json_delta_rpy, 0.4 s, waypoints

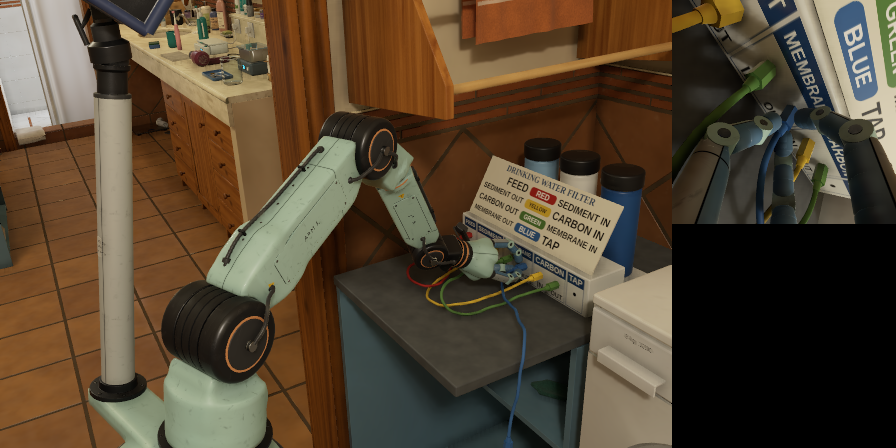R 714 7 767, 85 -28 -45, -2 -87 50, 13, tips 0 -11 148, 17 10 147, -11 5 148. Base. Camera -432 -716 1487, 60 69 -41, 73 -68 -7

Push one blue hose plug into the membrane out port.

{"arm": {"position": {"x": 5.5, "y": -3.2, "z": 1.3}, "rotation": {"roll": -0.1, "pitch": -0.7, "yaw": -0.3}, "grip": 0.00, "thumb": {"thumb_x": 0.0, "thumb_y": 16.3, "thumb_z": -8.1}, "index": {"index_x": 0.1, "index_y": 0.4, "index_z": 0.1}, "middle": {"middle_x": 17.4, "middle_y": -5.8, "middle_z": -8.4}}, "base": {"forward": 0.4, "left": -0.1, "turn_left": 0.0}}
